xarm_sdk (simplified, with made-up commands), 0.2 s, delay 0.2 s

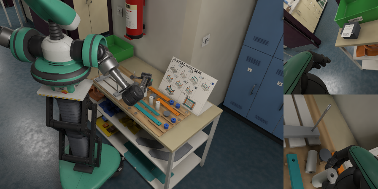R 330 -430 112, -1 -1 -100, 100 8 -1, 23, tips 15 28 124, 24 65 125, 7 67 125, -10 42 57, -22 41 52. L 328 378 331, 0 0 -100, -100 -1 0, 96, tips 15 12 123, 21 -106 124, 4 -106 125, -13 -107 122, -28 -104 102. Base. Camera -1022 -634 1220, 75 13 -65, 18 -98 2
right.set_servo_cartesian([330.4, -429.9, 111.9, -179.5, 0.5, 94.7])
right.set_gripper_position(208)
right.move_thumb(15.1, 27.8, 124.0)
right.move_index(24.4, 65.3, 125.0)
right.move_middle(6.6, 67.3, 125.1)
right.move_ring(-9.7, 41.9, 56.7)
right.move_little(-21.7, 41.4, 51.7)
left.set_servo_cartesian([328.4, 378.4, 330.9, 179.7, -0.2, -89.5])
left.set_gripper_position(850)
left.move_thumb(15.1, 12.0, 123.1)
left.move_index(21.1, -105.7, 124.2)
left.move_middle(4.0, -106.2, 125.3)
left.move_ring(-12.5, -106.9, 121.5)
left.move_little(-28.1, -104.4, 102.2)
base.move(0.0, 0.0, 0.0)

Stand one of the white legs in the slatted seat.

right.set_servo_cartesian([330.7, -431.0, 123.2, -179.5, 0.5, 94.7])
right.set_gripper_position(80)
right.move_thumb(15.8, 38.6, 121.4)
right.move_index(22.7, 59.9, 124.4)
right.move_middle(6.3, 61.4, 123.2)
right.move_ring(-10.3, 42.4, 56.2)
right.move_little(-21.4, 41.4, 51.6)
base.move(-0.1, 0.0, 0.0)
